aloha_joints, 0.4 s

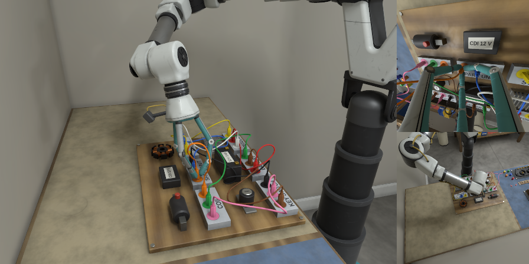R joints 82 56 -109 99 -81 56 -5, 449 -165 38, -6 31 -95, -76 -63 -16, 5, tips 0 -9 199, 5 5 196, -11 3 198. Torso joints 465. Base. Camera 785 384 474, -48 -76 -44, -85 53 0
[1.434, 0.985, -1.903, 1.727, -1.419, 0.983, -0.079, 0.03, 0.000, -0.009, 0.199, 0.005, 0.005, 0.196, -0.011, 0.003, 0.198, 0.465, 0.000, 0.000, 0.000]

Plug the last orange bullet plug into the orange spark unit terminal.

[1.422, 0.978, -1.910, 1.719, -1.426, 0.974, -0.079, 0.09, 0.000, 0.010, 0.192, -0.013, -0.008, 0.188, 0.014, -0.008, 0.188, 0.465, 0.000, 0.000, 0.000]
